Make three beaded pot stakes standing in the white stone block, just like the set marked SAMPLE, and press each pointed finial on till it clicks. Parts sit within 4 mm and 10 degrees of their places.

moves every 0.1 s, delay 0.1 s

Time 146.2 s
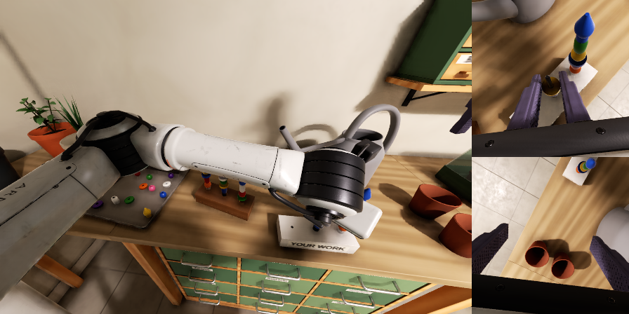C536 R605533298500600500476500597128e623499233 L556586310544579543569500428027e455534305 E506535

L500505500
hold
L500500500
hold
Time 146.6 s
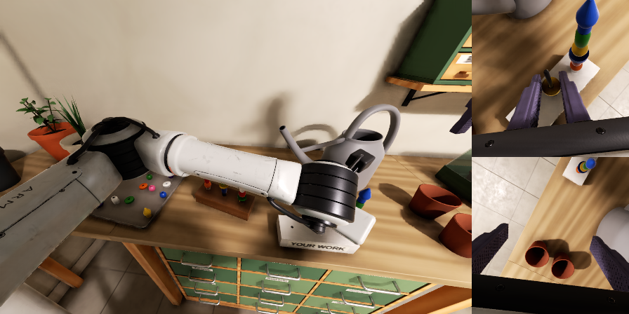C536 R605533298500600500476500597128e623499233 L556589310544579543569500428035e455536305 E506535

hold
hold
hold
hold
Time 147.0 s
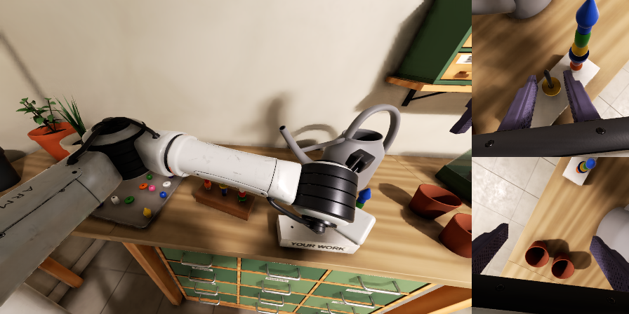C536 R605533298500600500476500597128e623499233 L556589310544579543569500428041e455536305 E506535

L495494495
L490488490
L484482486
L479477483
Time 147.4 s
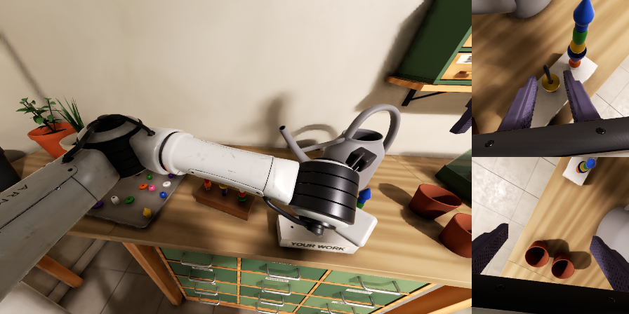C536 R605533298500600500476500597128e623499233 L554587308545579543569500428041e453534305 E506535

L472472489500498500500
L465470498499496500500
L459469510499494501500e465481498
L455469519500492501491
